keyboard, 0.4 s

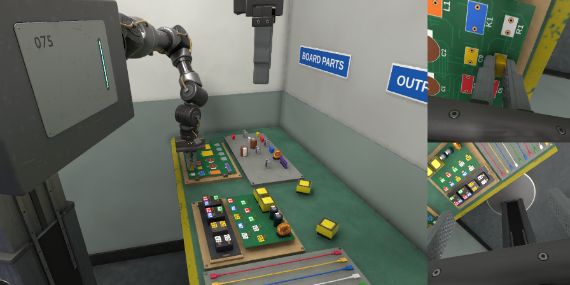R 75 75 440, 0 100 0, -20 0 -98, 110. L -102 533 952, 0 100 0, -98 0 -19, 11. Base. Camera 564, -1 42 91, 100 3 0

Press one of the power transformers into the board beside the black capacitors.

L> r5 s1 z14
